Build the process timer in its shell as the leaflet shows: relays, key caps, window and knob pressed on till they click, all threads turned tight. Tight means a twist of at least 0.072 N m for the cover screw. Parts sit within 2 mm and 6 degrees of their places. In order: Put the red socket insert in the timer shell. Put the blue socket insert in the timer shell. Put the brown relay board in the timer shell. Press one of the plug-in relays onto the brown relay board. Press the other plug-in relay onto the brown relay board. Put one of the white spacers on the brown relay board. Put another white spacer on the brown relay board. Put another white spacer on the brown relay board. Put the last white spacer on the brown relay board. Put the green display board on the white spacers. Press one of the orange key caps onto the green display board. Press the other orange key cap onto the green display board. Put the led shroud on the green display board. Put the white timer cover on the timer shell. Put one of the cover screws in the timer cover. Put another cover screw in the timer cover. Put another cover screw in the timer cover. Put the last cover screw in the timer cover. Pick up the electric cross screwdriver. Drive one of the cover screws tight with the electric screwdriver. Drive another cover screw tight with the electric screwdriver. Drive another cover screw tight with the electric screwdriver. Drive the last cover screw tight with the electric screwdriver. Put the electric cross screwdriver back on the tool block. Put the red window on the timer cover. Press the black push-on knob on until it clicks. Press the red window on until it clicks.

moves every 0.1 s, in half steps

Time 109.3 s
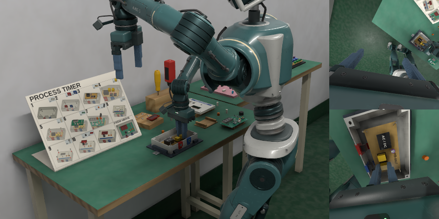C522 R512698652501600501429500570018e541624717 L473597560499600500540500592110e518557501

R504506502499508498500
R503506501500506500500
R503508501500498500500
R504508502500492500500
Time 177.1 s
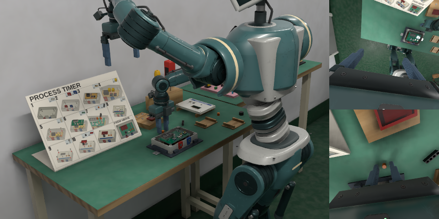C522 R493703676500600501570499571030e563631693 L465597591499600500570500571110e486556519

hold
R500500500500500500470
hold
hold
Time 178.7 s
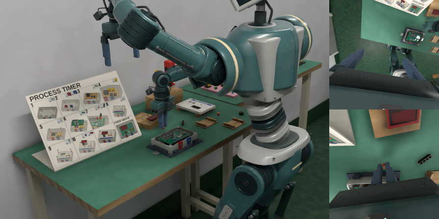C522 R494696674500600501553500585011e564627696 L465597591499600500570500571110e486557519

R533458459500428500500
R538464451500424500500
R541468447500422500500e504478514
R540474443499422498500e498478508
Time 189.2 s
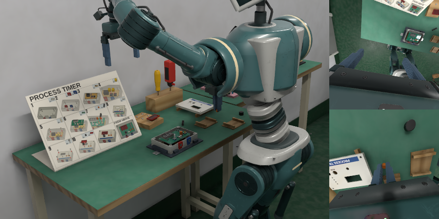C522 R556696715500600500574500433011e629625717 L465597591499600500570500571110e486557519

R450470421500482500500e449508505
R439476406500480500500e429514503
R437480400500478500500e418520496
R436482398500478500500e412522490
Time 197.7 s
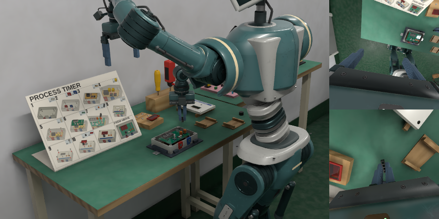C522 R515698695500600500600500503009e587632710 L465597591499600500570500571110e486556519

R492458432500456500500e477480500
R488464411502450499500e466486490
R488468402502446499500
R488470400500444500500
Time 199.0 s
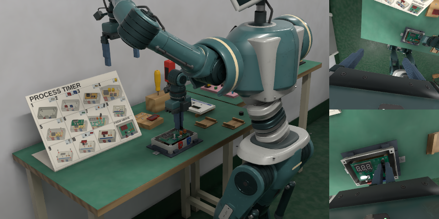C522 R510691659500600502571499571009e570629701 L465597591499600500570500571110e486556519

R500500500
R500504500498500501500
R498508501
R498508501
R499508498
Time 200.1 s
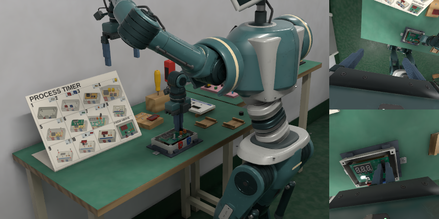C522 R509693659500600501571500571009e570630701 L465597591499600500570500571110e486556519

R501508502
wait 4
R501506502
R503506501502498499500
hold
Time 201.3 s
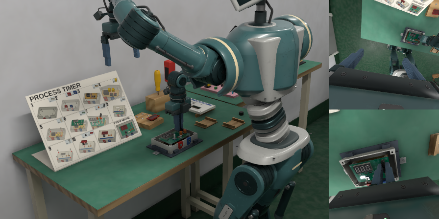C522 R510693659500600501570499572009e570630701 L465597591499600500570500571110e486556519

R498506501
hold
R503504501
R504504500
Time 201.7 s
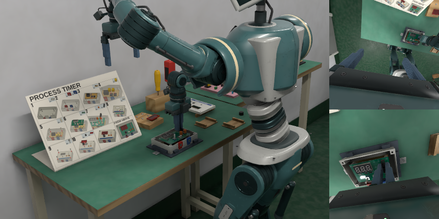C522 R510693659500600501570499572009e570630701 L465597591499600500570500571110e486556519

hold
R501506502
R499506503
R499504503
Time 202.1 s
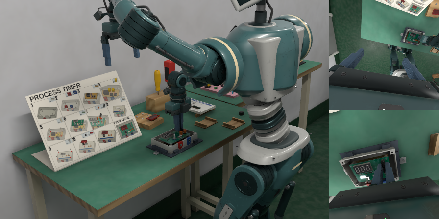C522 R510693659500600501570499572009e570630701 L465597591499600500570500571110e486556519

hold
hold
R500506500
R502506499
hold
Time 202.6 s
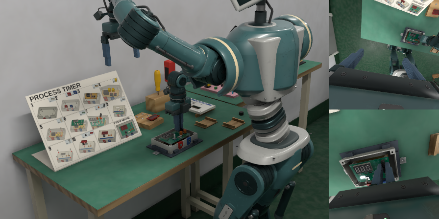C522 R510693658500600501570499571009e570630700 L465597591499600500570500571110e486556519

hold
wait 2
R500508500
R503508501
hold
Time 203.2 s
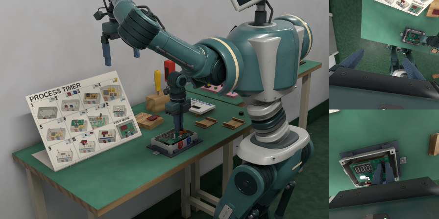C522 R510693658500600501570499572009e570630701 L465597591499600500570500571110e486556519

R502508499
hold
R501508497
R499508498
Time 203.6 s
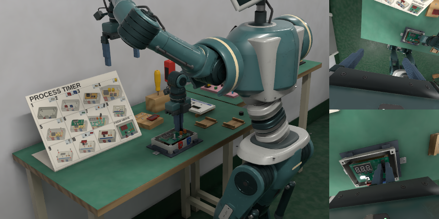C522 R510693658500600501570499571009e570630700 L465597591499600500570500571110e486556519

R498508501
R499506503
hold
R502508503
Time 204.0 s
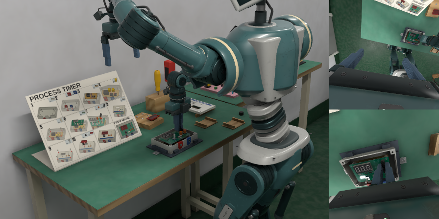C522 R509693658500600501570499572009e570630700 L465597591499600500570500571110e486556519

R503508505
hold
R504506502
R505508501
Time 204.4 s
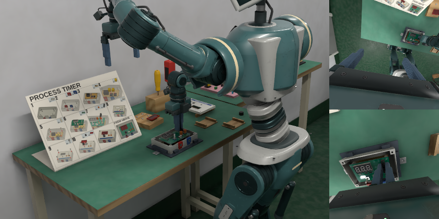C522 R510693659500600501570500571009e571630701 L465597591499600500570500571110e486556519

R505508501
R504508500
R503508498
R502502499
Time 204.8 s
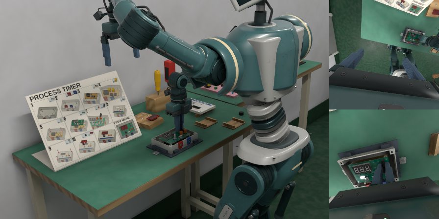C522 R510694658500600501570499571009e571631701 L465597591499600500570500571110e486556519

R500504500
R500506500
R500508500
R500510500501500502500
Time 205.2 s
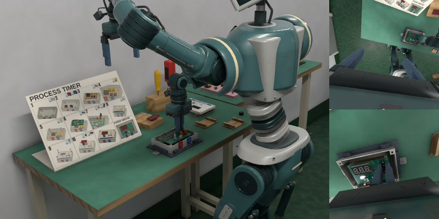C522 R510695658500600501570499571009e571631700 L465597591499600500570500571110e486556519

R500510500
R501512502
hold
hold
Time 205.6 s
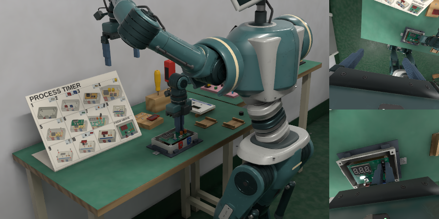C522 R510695658499600501570499572009e571632700 L465597591499600500570500571110e486556519

R501510502
R501510502500502500500
R501508502499500498500
R500500500500500500500
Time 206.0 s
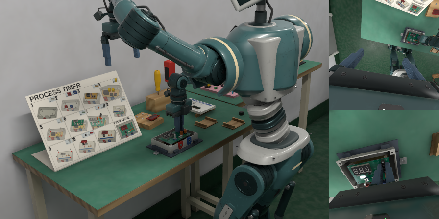C522 R510695658500600501570499571009e571632700 L465597591499600500570500571110e486556519

hold
hold
hold
hold
R498502501500500500537
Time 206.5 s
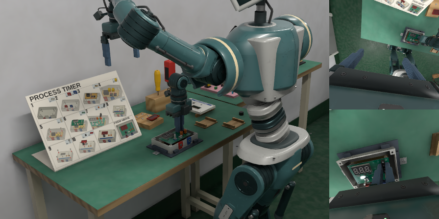C522 R510695658500600501570500571009e571632700 L465597591499600500570500571110e486556519

hold
hold
R500500500
hold
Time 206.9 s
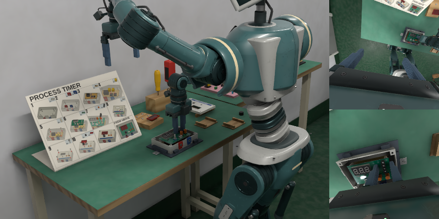C522 R510695659500600501570500571036e571632700 L465597591499600500570500571110e486556519

hold
R500498500
R500492500
R500484500
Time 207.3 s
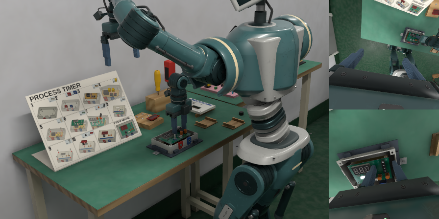C522 R510694658500600501570500571046e571631701 L465597591499600500570500571110e486556519

R500472500
R500462500
R502464499
R500474500
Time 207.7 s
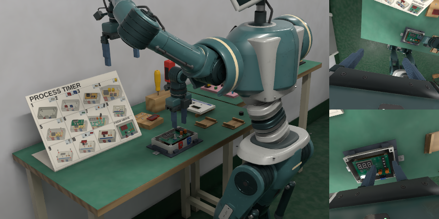C522 R510687658499600501570500571046e571629702 L465597591499600500570500571110e486556519

R500486500
hold
hold
R500488500500500500529
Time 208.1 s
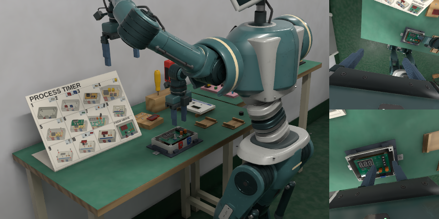C522 R510685658499600501570500571046e571628702 L465597591499600500570500571110e486556519

R501476502500496500500
R504470514500476500500
R509470527500454500500
R517482548500438500500
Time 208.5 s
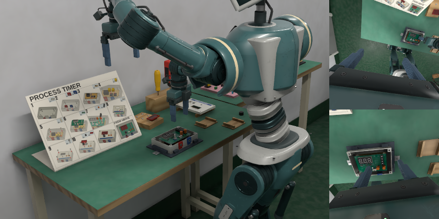C522 R511679661499600501556500583075e572624705 L465597591499600500570500571110e486556519

R522494564500428500500e539470537
R525502572500422500500
R524502574500422500500 L500500500
R526504573502422499500
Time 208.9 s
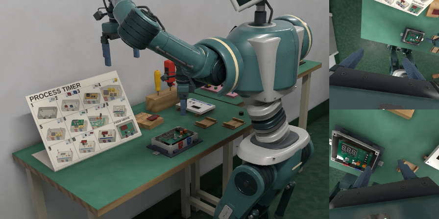C522 R516679676499600500504500600075e582619713 L465597591499600500570500571110e486557519

R525504572502422499500
R525506572500422500500
R526506573500422500500
R526504573502422499500
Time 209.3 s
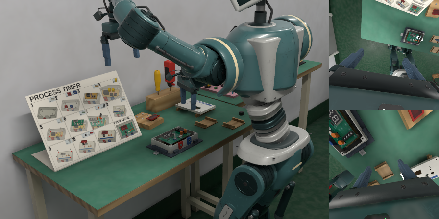C522 R522680692499600500448500585075e592616718 L465597591499600500570500571110e486557519

R525504572502422499500e539482514
R525504572500422500500e533478513
R526504573500422500500
R524504574500422500500
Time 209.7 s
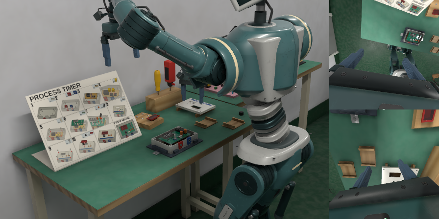C522 R528681708499600500409500542075e600612720 L465597591499600500570500571110e486557519

R525506572500420500500
R526506573502420499500
R526506573502422499500
R525508572501422502500
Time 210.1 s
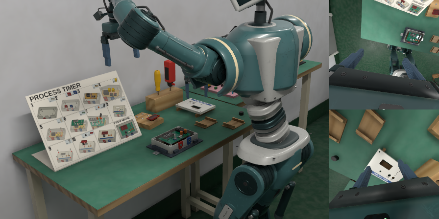C522 R533682724500600500401500484075e606611721 L465597591499600500570500571110e486557519

R524512570501424502500
R519520559500432500500e507498500
R513528541500442500500
R506526522503458501500
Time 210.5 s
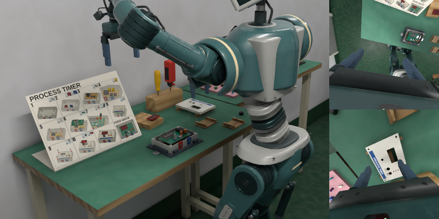C522 R538686736500600499422500438075e608611721 L465597591499600500570500571110e486556519

R502520508503474501500
R500510500500488500500
hold
hold
